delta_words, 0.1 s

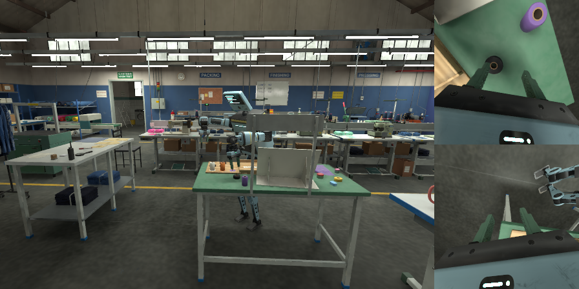R -132 445 2246, 0 100 0, 94 0 35, 56. L 145 517 1610, 14 98 -16, -70 -2 -71, 69. Base. Camera 627, 0 21 98, 100 -1 0

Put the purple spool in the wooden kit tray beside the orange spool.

R right 0 L right 24 near 47 tipnear 3 cw 3 tipright 2 B500500500
